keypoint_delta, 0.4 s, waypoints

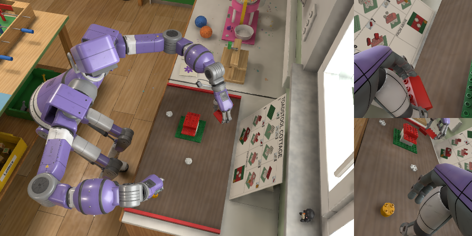R -94 1160 475, 0 100 0, 63 0 78, 44, tips 15 17 124, 24 76 125, 6 76 125, -10 40 66. L 209 1199 871, 0 100 0, -50 0 87, 57, tips 15 -12 125, 23 -84 125, 6 -84 125, -10 -41 59. Base. Camera 1290, 0 81 58, 100 0 0

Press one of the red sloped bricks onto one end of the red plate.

R500500500497500496503500503t500500500i500500500m500500500r500500500 L442477468492499474506499522t503459489i498523497m500521495r500499498 B500500500
